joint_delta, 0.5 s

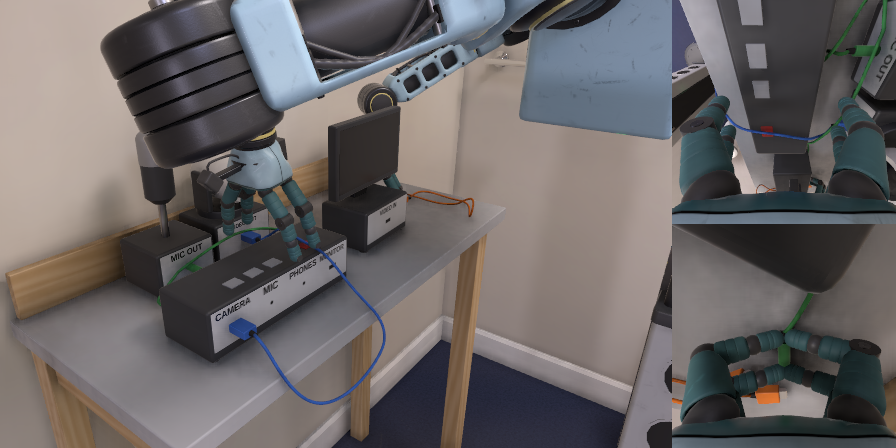R joints 75 35 -111 79 84 -58 22, 491 -186 -7, -1 3 -100, 90 44 1, 0, tips 19 -8 109, 19 8 110, -19 5 106, -19 -5 106. L joints 55 61 -73 117 74 -79 -128, 403 207 105, 0 -14 -99, 100 -2 0, 112, tips 18 65 131, 19 -65 131, -19 -65 131, -19 65 131. Torso joints 755. Base. Camera -85 693 417, 56 -73 -40, -79 -61 0

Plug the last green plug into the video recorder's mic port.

R536527522542524466481500t500503498i500494496m500500501r500500501 L471560581488636616641469t500483500i500518500m500518500r500483500 B500500500
